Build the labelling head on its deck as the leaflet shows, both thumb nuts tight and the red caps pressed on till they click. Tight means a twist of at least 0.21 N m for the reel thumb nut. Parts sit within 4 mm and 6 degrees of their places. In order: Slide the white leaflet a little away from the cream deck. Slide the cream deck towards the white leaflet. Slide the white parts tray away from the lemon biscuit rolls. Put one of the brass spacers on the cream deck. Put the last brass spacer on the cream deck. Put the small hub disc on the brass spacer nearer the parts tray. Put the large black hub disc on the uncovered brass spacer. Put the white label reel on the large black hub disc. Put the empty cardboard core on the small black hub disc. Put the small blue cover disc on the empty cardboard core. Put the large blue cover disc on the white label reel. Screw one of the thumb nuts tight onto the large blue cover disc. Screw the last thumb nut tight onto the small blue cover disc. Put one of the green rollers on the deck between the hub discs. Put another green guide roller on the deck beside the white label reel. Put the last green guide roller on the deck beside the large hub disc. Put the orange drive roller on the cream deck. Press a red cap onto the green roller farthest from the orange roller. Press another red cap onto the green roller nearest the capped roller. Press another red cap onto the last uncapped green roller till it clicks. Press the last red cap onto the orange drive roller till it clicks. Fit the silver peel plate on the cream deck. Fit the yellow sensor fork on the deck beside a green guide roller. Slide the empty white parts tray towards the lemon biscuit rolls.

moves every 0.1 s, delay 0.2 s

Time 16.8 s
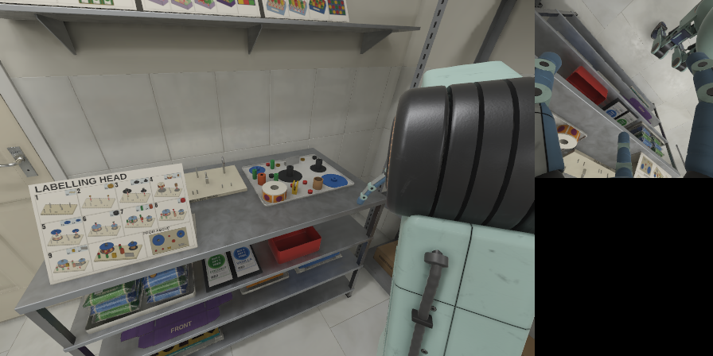C532 R581592360500600500427500431142t500418647i571541647m429541647e536522286 E457531

hold
E510506
E535521
E567540
E592556
E599560
E586552
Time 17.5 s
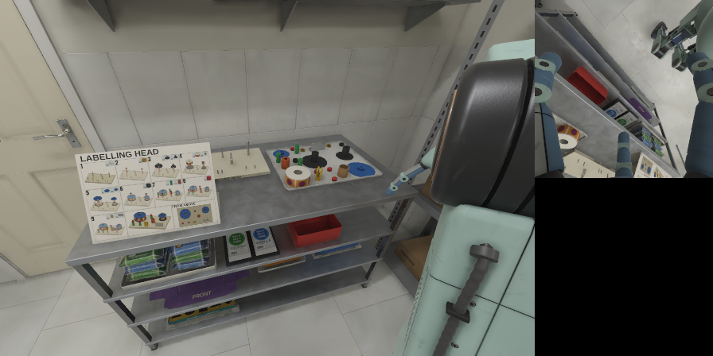C540 R608590339500600500414500449142t500418647i571541647m429541647e548519277 E470539

E556533
hold
hold
hold
hold
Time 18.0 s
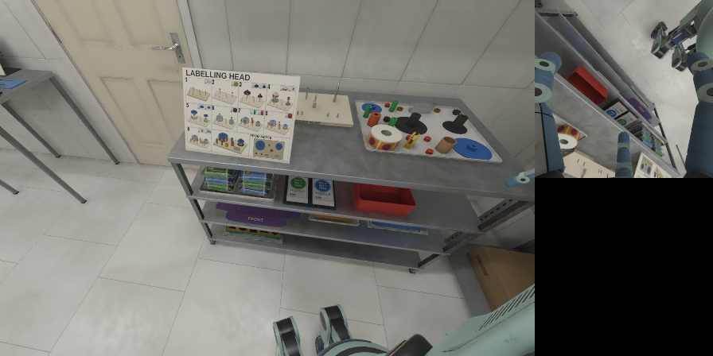C550 R636586302500600500403500478142t500418647i571541647m429541647e560515261 E488549

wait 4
R500501500e501496500
Re501493500
Re501491500
Re502489500
Re502487500
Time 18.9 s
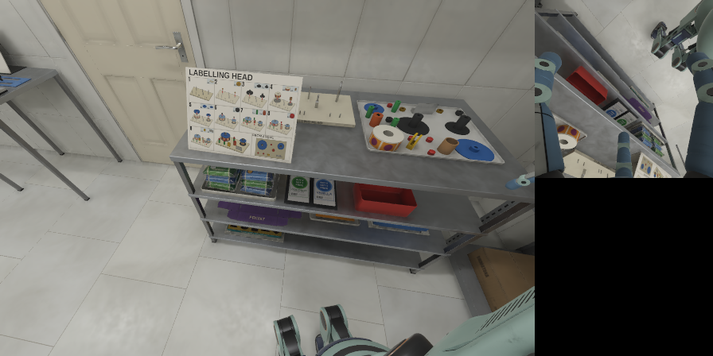C550 R636589302500600500402500478142t500418647i571541647m429541647e560515262 E488550

Re502485500
Re503484501
Re504482501
Re504481501
R500501500e504481502
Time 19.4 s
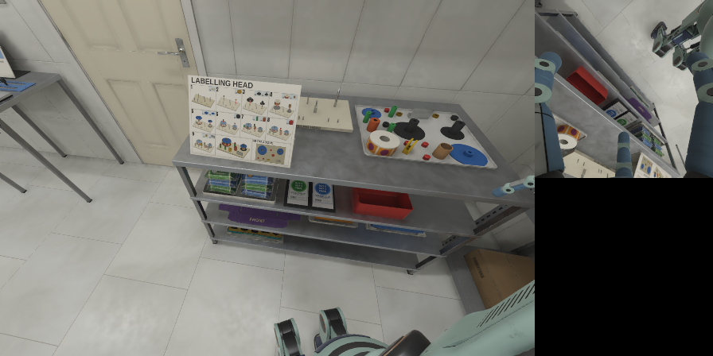C550 R636597303500600500402500478142t500418647i571541647m429541647e562515263 E488550

Re505481502
Re506480503
Re506479503
R500500500e507479503
Re508479503
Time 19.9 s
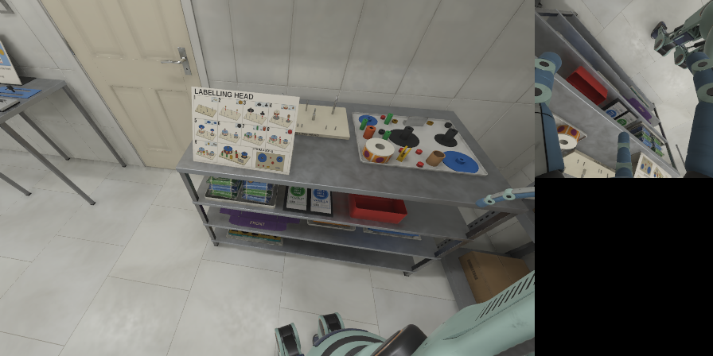C550 R636609303500600500402500478142t500418647i571541647m429541647e564516265 E488550

Re508479504
Re509479504
R500500500e509481503
Re508484503
Re506487502
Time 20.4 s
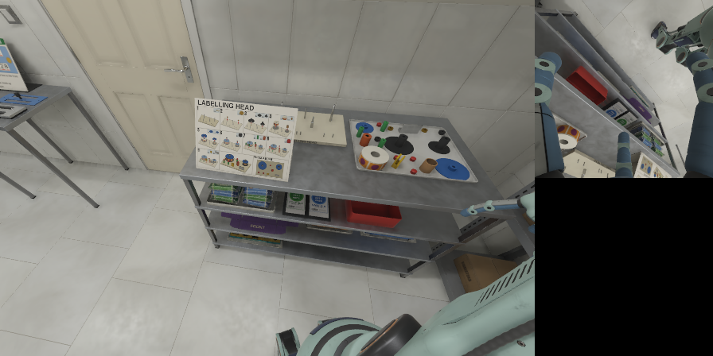C550 R636620304499600500402500478142t500418647i571541647m429541647e569516267 E488550

R500499500e505490501
Re503493501
hold
hold
hold
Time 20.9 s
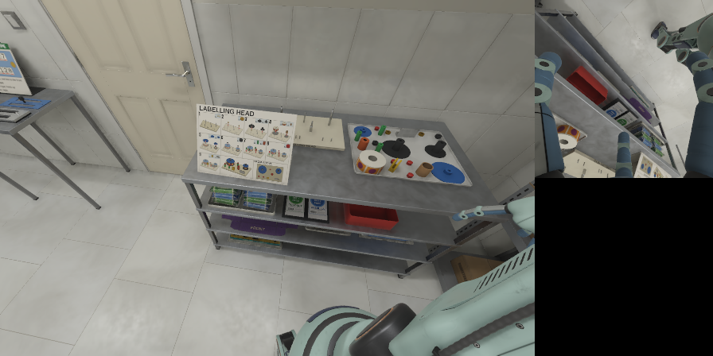C550 R636625304500600500402500478142t500418647i571541647m429541647e571516268 E488550

hold
hold
hold
hold
hold
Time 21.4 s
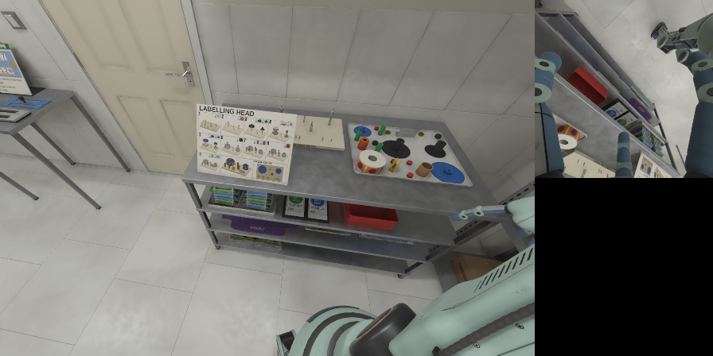C550 R636625305500600500402500478142t500418647i571541647m429541647e571517268 E488550

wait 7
B502501499
B508505494
B518510486
B528516478
B537521472
B544525467
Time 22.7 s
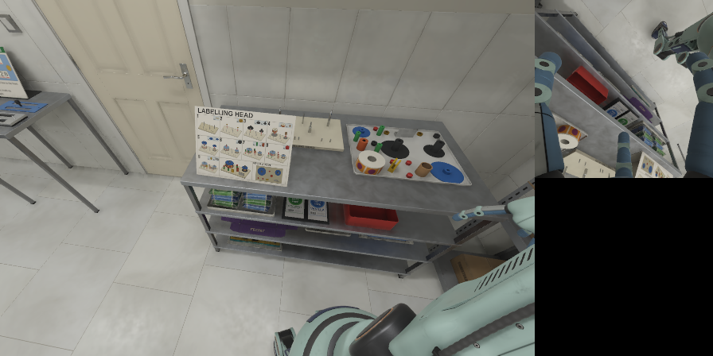C550 R636625305500600500402500478142t500418647i571541647m429541647e571517269 E488550

B551528462
B554530459
B557531457
B558531456
B556530458
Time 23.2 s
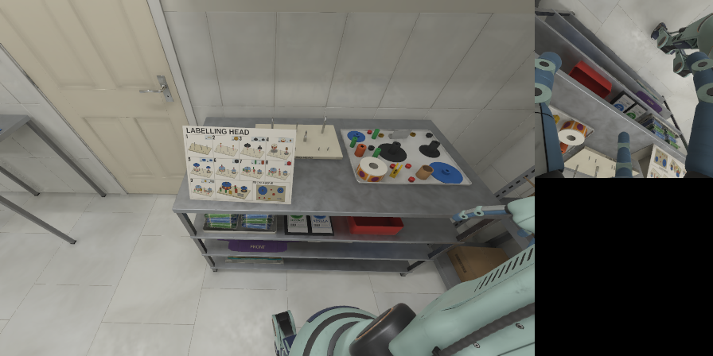C550 R636625305500600500402500478142t500418647i571541647m429541647e569516271 E488550

B553529460
B548526463
B542523468
B533519475
B524514481
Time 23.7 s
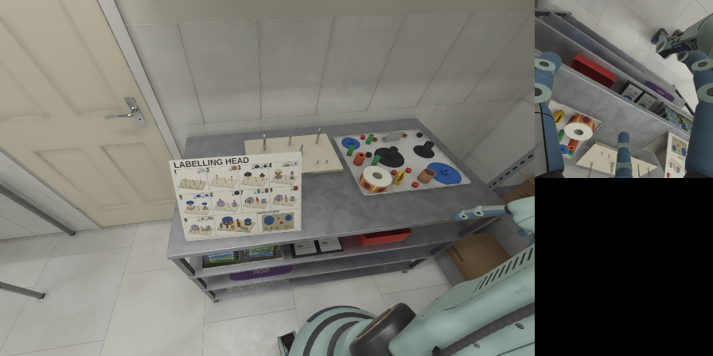C550 R636625304500600500402500478142t500418647i571541647m429541647e570516270 E488550

B515509488
hold
hold
hold
hold
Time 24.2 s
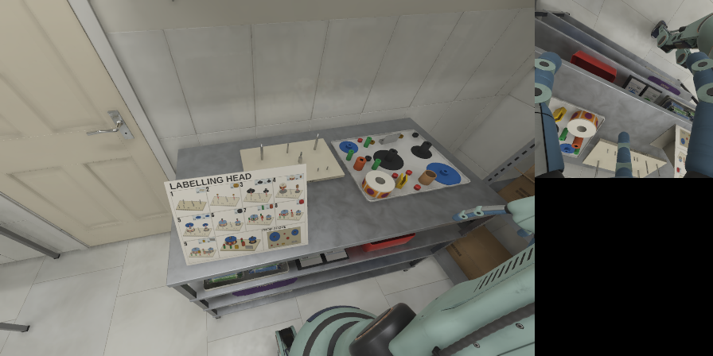C550 R636625304500600500402500478142t500418647i571541647m429541647e572516268 E488550

hold
hold
hold
R498500500t500501500i499500500m501500500
R487498505499497500500t500512500i490494500m510494500
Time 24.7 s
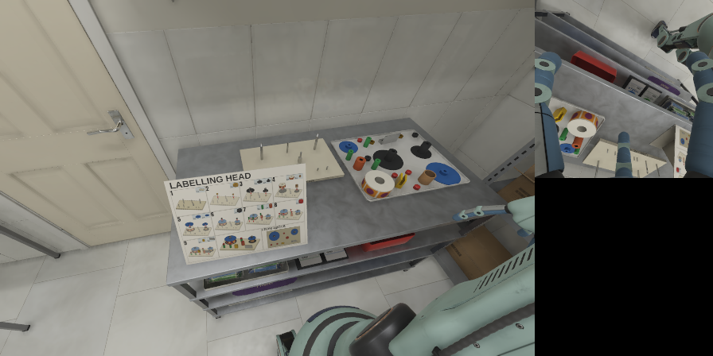C550 R636625305500600500402500478142t500418647i571541647m429541647e571516268 E488550

R474496510498493500500
R461494514496489500500t500510499i491495499m509495499
R452492517495487500500t500507499i491495499m509495499
R447491519495486500500t500506500i490495500m510495500
R444491520495485501500t500506500i490494500m510494500
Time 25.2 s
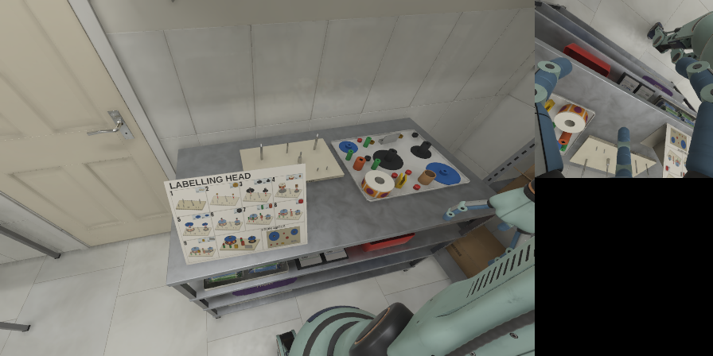C550 R623623309501600496406499466122t500431647i559534647m441534647e562514266 E488550

R443492521495484501500t500506500i489494500m511494500
R443492521495484502500t500507500i490494500m510494500
R443491521494485503500t500508500i490494500m510494500
R442491521494485503500t500508500i490494500m510494500
R441492521494484503500t500509500i490494500m510494500
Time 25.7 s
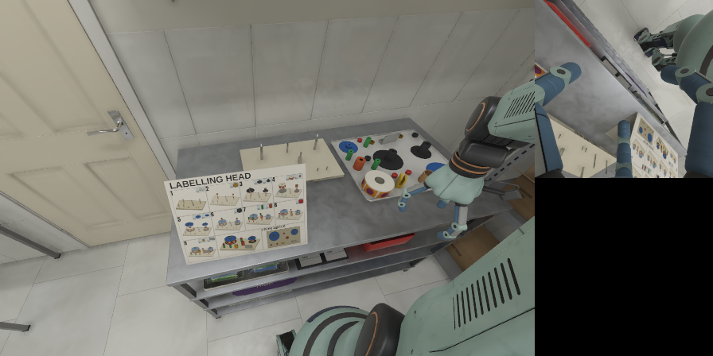C550 R592618319503599486419495441091t500441646i544526647m456526647e552513263 E488550

R442491521495485504500t500509500i490494500m510494500
R443491521494485504500t500511500i490494500m510494500
R443492522494485504500t500512500i496497500m504497500
R442492522494485505500t500512500i496497500m504497500
R442492521494486505500t500511500
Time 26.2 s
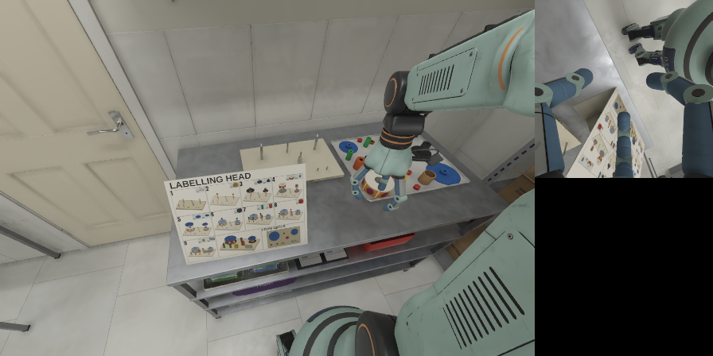C550 R561613330506597476440484421059t500456647i530517647m470517647e549514268 E488550

R442492521494486505500t500505499i489494497m511494497
R441492522494485505500t500504500i499500500m501500500
R442491522494485506500t500507498i491495497m509495497
R442491521493486506500t500502500i504502501m496502501
R442492521493486506500
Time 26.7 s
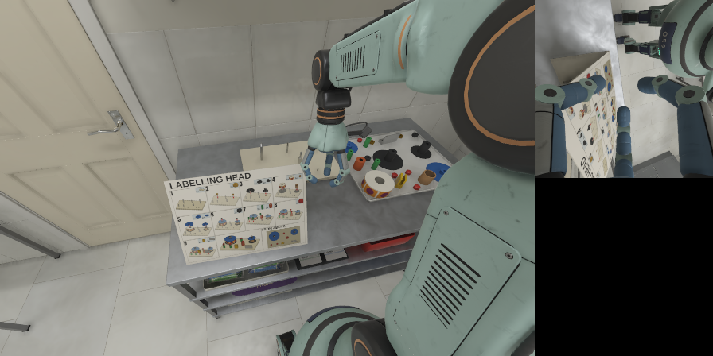C550 R529608341507594467466471411041t500469646i523513646m477513646e541519283 E488550

R442493522493486506500i505503502
R442492522493486507500t500499501
R442493521493486507500
R446495520494486507500
R450499519494487507500
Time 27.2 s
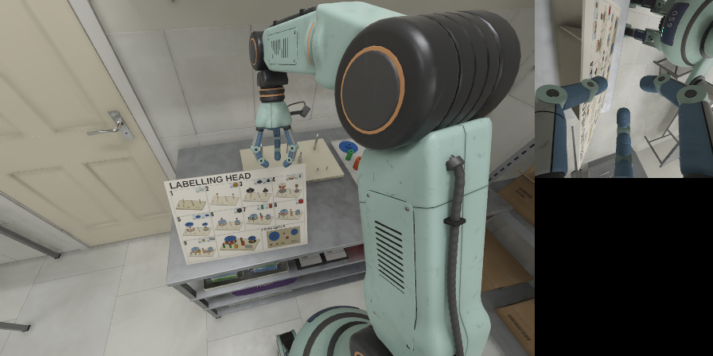C550 R498603351508590457494458410044t500470646i526515647m474515646e526533302 E488550

R458506515494490506500
R468514512496493504500
R481519507498496503500
R492519503
R498511501
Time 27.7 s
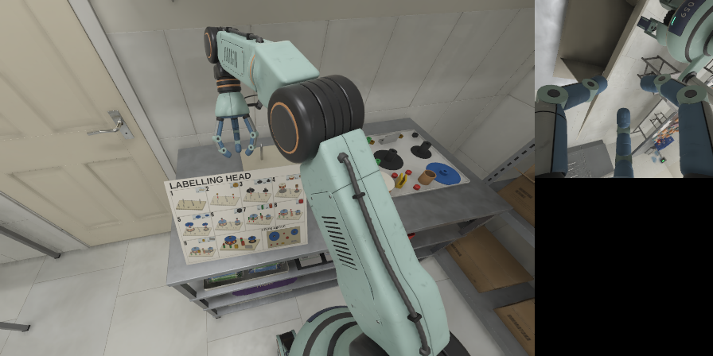C550 R475606359510587451515450415045t500470647i526515647m474515646e513551314 E488550

hold
hold
hold
R508506499
R516511498t500505500i495497500m505498500
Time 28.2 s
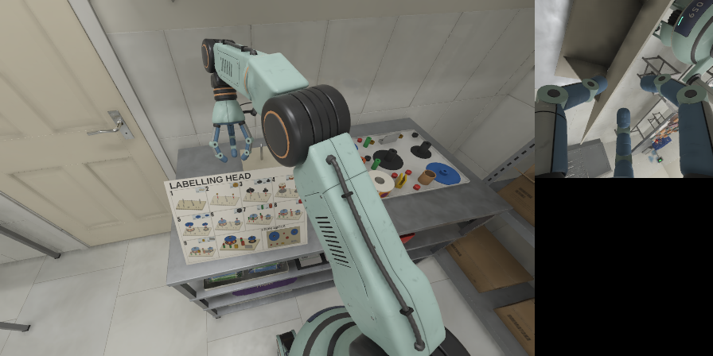C550 R474610359509587451516450415045t500470647i526515647m474515646e512552315 E488550

R517514497m509495500
R514516495t500505500i495497500
R508518492t500505500i495497500m504498500
R504518490t500505500i495498500m502499500
R502515491t500504499i495497498m504498499
